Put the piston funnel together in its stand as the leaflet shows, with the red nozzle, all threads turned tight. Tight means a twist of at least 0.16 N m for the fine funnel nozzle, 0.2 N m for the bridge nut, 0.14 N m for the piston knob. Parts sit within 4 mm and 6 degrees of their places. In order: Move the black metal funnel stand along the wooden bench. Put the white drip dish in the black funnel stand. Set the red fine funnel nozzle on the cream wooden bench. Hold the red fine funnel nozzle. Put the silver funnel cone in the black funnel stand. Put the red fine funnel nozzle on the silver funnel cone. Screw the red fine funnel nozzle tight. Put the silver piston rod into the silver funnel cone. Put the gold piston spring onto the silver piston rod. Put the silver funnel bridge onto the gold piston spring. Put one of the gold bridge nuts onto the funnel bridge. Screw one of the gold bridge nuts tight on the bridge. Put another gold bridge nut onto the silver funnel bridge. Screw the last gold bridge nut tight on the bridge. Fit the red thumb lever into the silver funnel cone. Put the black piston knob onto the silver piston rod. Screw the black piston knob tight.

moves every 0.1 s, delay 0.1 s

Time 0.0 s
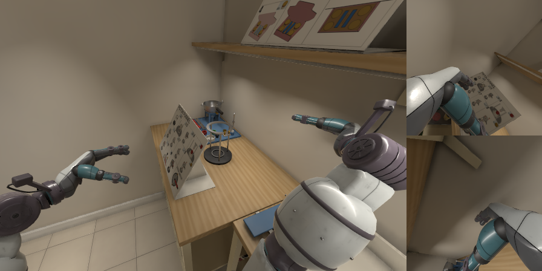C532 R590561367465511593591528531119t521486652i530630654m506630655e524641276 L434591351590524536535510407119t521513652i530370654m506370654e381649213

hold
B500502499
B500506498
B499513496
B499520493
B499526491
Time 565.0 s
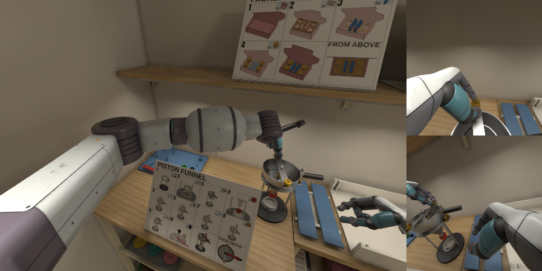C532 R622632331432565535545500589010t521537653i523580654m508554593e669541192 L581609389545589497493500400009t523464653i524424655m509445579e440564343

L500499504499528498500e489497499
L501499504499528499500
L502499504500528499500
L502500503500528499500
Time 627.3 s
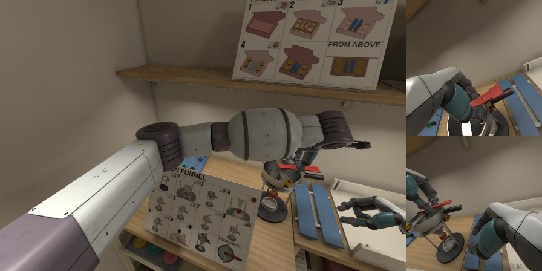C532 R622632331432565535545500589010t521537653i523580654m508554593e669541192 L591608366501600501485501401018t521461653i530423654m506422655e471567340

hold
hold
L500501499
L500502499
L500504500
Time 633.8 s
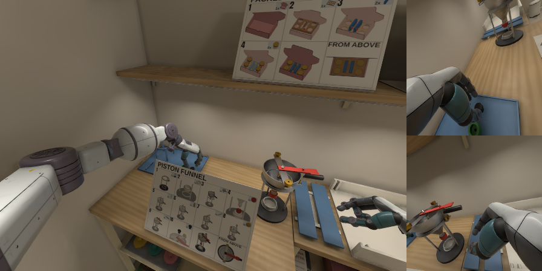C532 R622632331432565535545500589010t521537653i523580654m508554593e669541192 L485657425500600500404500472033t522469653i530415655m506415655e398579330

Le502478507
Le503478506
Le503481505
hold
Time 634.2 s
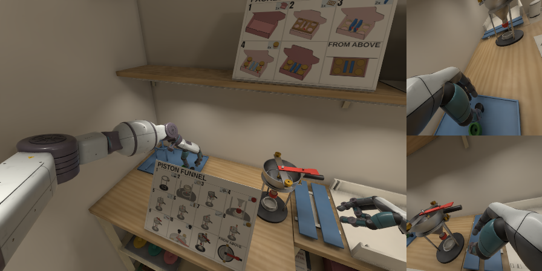C532 R622633331432565535545500589010t521537653i523580654m508554593e669541192 L485658425500600500404500472033t522469653i530415655m506415655e399570333

hold
hold
hold
L499502500
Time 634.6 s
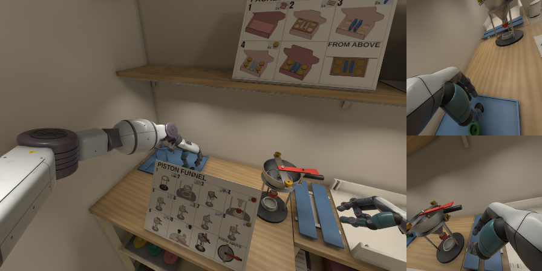C532 R622632331432565535545500589010t521537653i523580654m508554593e669541192 L485657425500600500404500472033t522469653i530415655m506415655e399568333

L499507500
L499512500
L499514500
L499513500e504505501
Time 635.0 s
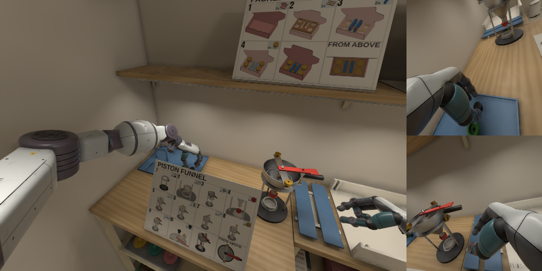C532 R622632331432565535545500589010t521537653i523580654m508554593e669541192 L484660425500600500404500472033t522469653i530415655m506415655e400569333

L500511500
L501507500
L501506500
L500503500
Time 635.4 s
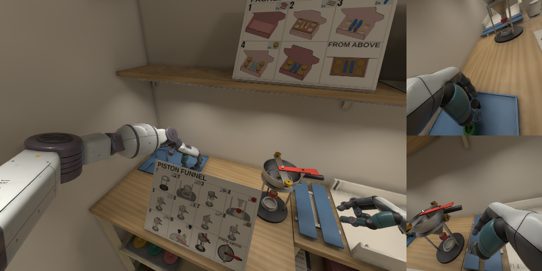C532 R622633331432565535545500589010t521537653i523580654m508554593e669541192 L484664425500600500404500472033t522469653i530415655m506415655e401571333

hold
hold
hold
L500499500500500498500t500497500i500502500m500502500
L499499500501500497500t500494500i500505500m500506500
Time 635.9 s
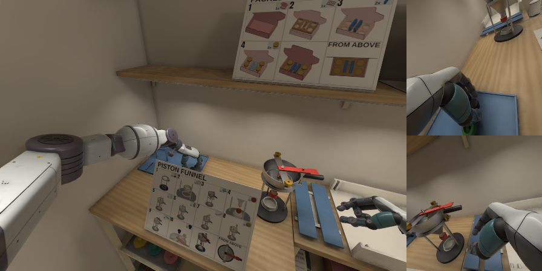C532 R622633331432565535545500589010t521537653i523580654m508554593e669541192 L484665425500600500404500472033t522469653i530415655m506415655e401572333

L499500500
Lt500495500i500505500m500506500
Lt500496500i500505500m500506500
Lt500499500i500505500m500506500
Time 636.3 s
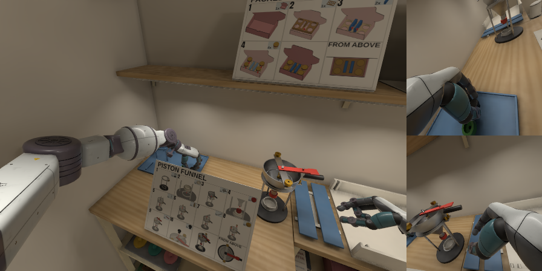C532 R622632331432565535545500589010t521537653i523580654m508554593e669541192 L484665425502600501404503472022t522463653i530420655m506421655e400573333

Lt500498499i500501499m500501499
Lt500494498i500502499m500501498
Lt501490497i500503498m500501498
Lt500491498i500504499
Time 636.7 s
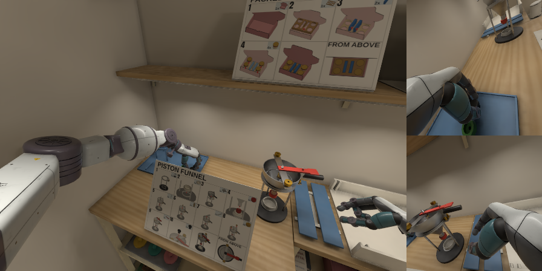C532 R622633331432565535545500589010t521537653i523580654m508554593e669541192 L484665425502600501404503472020t522463653i530422654m505423655e400573333

Lm501503499
Lt500495499i500503499m501502499
Lt500496499
hold
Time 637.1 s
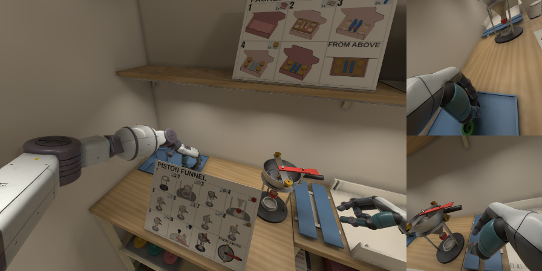C532 R622633331432565535545500589010t521537653i523580654m508554593e669541192 L484665425502600501404503472019t522462653i530422654m506422654e400573333

L500499500
L500496500
L500492500
L500485500
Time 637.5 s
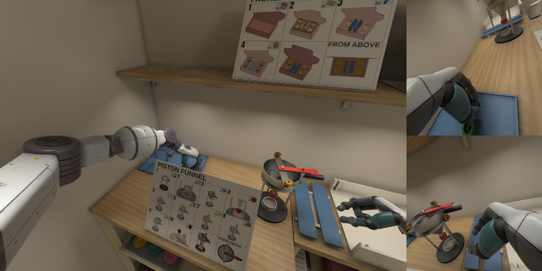C532 R622633331432565535545500589010t521537653i523580654m508554593e669541192 L484664425502600501404503472020t522462653i530422654m506422654e400573333

L500480500
L499481501
L500488500e498490501
L500496499
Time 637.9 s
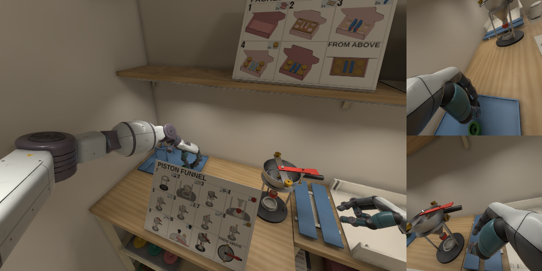C532 R622632331432565535545500589010t521537653i523580654m508554593e669541192 L484657426502600501404503472020t522462653i530422654m506422654e398569332

hold
hold
L500500500
L501499499
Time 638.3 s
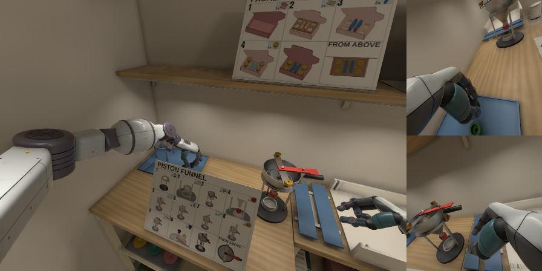C532 R622632331432565535545500589010t521537653i523580654m508554593e669541192 L484656425502600501404503472020t522462653i530422654m506422654e397567332

L506495496500497500500
L513490491500493500500
L524481485501488500500
L533475479502484501500t501494499e497452503
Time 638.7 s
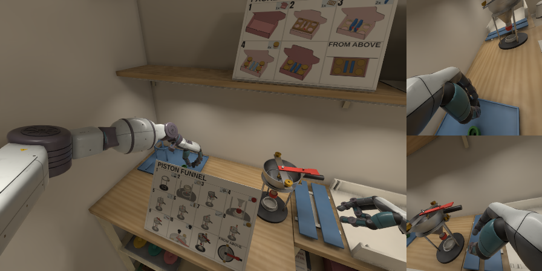C532 R622632331432565535545500589010t521537653i523580654m508554593e669541192 L488654423502600501406502466020t522462653i530422654m506422654e396565332

L534473477502483501500t501493498i499504499m500503499e505441505
L532476478502484501500t501492498e515439506
L529479481501486500500e523440506
L526481483500487500500e526446504
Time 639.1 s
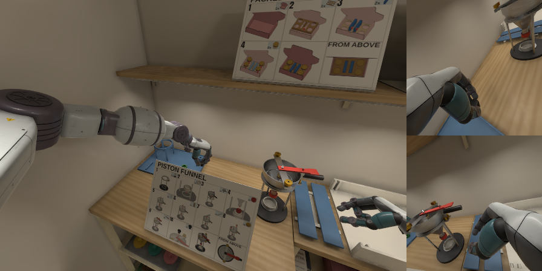C532 R622632331432565535545500589010t521537653i523580654m508554593e669541192 L501644414500600505416503446019t522462653i530422654m506423654e398544334

L523482484500488500500i500505499e519463502
L524481483501488500500e508485500
L529479479501485501500e503499501
L535473477501482501500
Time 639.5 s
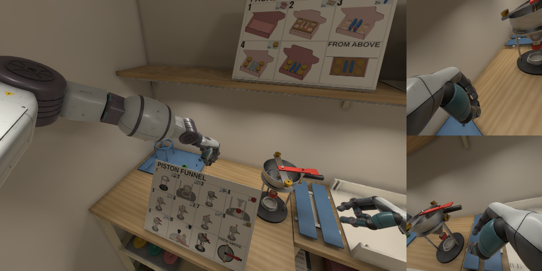C532 R622633331432565534545500589010t521537653i523580654m508554593e669541192 L510636407500600506427503432019t522462653i530422654m506423654e405528335

L539470476502480501500
L541470475502480501500
L541470475502480501500e534485507
L541471475502480501500e542481507
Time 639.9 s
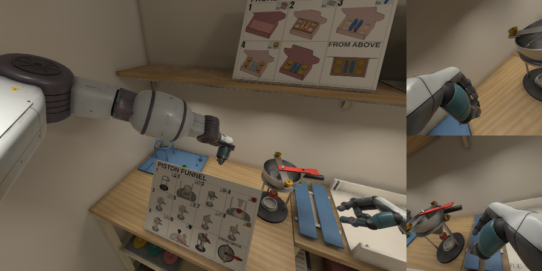C532 R622632331432565535545500589010t521537653i523580654m508554593e669541192 L526624397497600508448505415019t522462653i530422654m506423654e411527337

L541472475502480502500e547481506
L541474475501480502500e551483505
L541475477500480501500e553484503
L540477478499480500500e553487502
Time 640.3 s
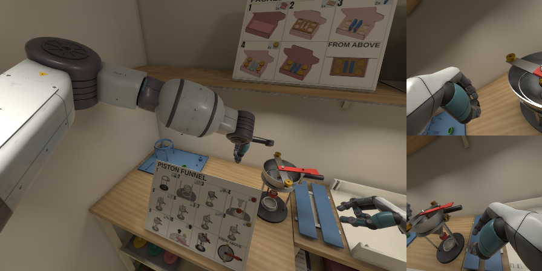C532 R622632331432565535545500589010t521537653i523580654m508554593e669541192 L542613387495599509474507404019t522462653i530422654m506423654e428520339

L540478479499480499500e553489500
L541479480499480499500e554491498
L541479480499480499500e556492495
L542480479498480499500e556493493
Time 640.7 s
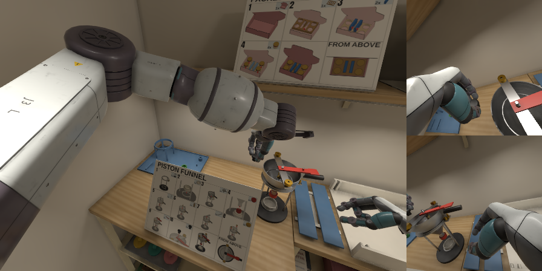C532 R622632331432565535545500589010t521537653i523580654m508554593e669541192 L558604379495600507502507400019t522462653i530422654m506423654e449515339

L542480479498480499500e555499493
L541481480498481500500e550515496
L535487483499483500500e541527499
L527495487499487500500e533530500
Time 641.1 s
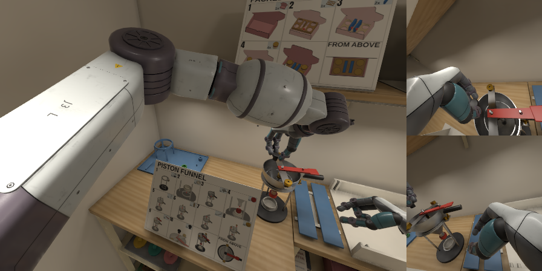C532 R621633331432565535545500589010t521537653i523580654m508554593e669541193 L574596370496600503530504405019t522462653i530422654m506423654e470516337

L515504493499492500500e519526502
L505507498e507519503
L500505500e500510502
Lt500495499i500503499m500502500
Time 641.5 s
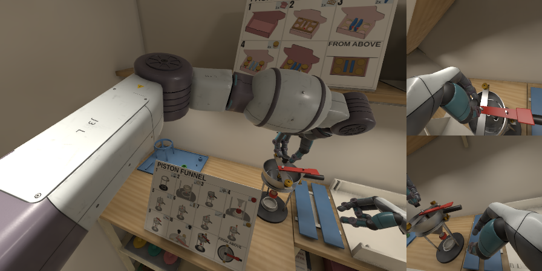C532 R621632330432565535545500589010t521537653i523580654m508554593e669541192 L580597367496600502539503408019t522462653i530422654m506423654e479526337

hold
hold
hold
hold
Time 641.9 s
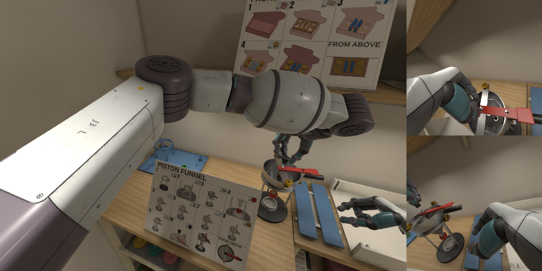C532 R622632331432565535545500589010t521537653i523580654m508554593e669541192 L580597367496600502539503408019t522462653i530422654m506422655e479527337

L500501501e499506501
L500503501e498511502
L500506501e498515503
L500509500e499515503
